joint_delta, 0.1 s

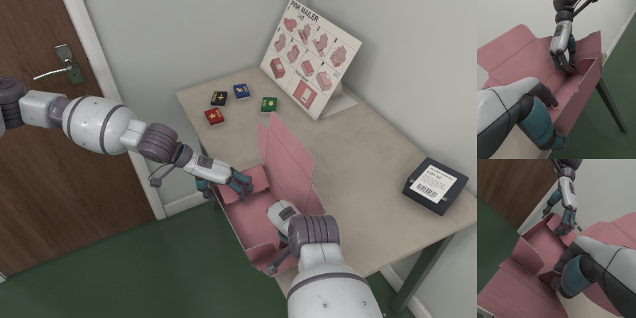R joints 101 48 -83 103 81 -42 -28, 753 -83 50, 25 1 -97, 24 97 7, 0, tips 21 47 152, 29 63 153, 5 64 154. L joints 100 58 -88 115 54 -35 22, 709 129 47, 18 -10 -98, -68 71 -20, 74, tips 22 -16 153, 29 -103 154, 7 -118 154. Torso joints 393. Base. Camera 390 -424 864, 39 57 -72, 78 -62 -7

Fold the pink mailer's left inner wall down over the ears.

R497499498494504500497500t511531486i500476486m501488494 L500500494488520525469482t500493499i500505500m498509500 B500500500
